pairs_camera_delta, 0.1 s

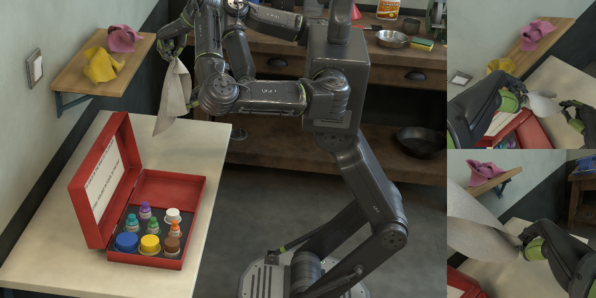R -114 -139 1984, -81 57 11, -26 -53 81, 0, tips 16 44 123, 23 54 124, 5 51 124, -9 41 57, -21 40 52. L -152 -273 1849, -5 84 54, 94 22 -26, 0, tips 19 -45 122, 25 -58 125, 5 -52 122, -10 -43 56, -22 -42 51. Base. Camera 1965, 5 -85 -53

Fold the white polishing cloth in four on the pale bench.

R: position x=+0 y=+0 z=+0 thumb thumb_x=+4 thumb_y=+29 thumb_z=-16 index index_x=-3 index_y=-14 index_z=-6 middle middle_x=+1 middle_y=-12 middle_z=-8 ring ring_x=-1 ring_y=+1 ring_z=-1 little little_x=+0 little_y=+1 little_z=-1 | L: position x=+0 y=+0 z=+0 rotation rx=-0.1 ry=+0.0 rz=+0.0 thumb thumb_x=+0 thumb_y=-25 thumb_z=-13 index index_x=-4 index_y=+17 index_z=-7 middle middle_x=+0 middle_y=+8 middle_z=-4 ring ring_x=+0 ring_y=+0 ring_z=+0 little little_x=+1 little_y=+1 little_z=+1 | base forward=+0 left=+0 turn_left=+0.0
